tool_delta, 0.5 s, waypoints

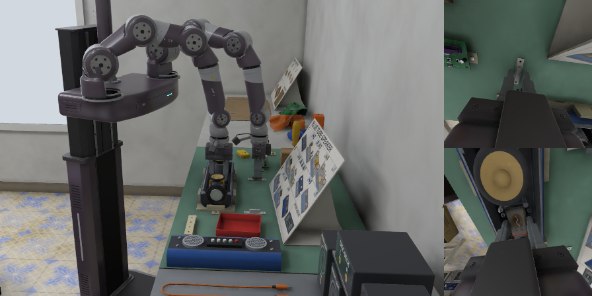R -4 640 1515, 0 100 0, 100 0 -5, 37. L 144 667 1622, 0 100 0, -6 0 -100, 20. Base. Camera 697, 0 33 94, 100 -1 0

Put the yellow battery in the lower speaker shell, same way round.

R495501426500500500463 L485427447500500536540 B500500500
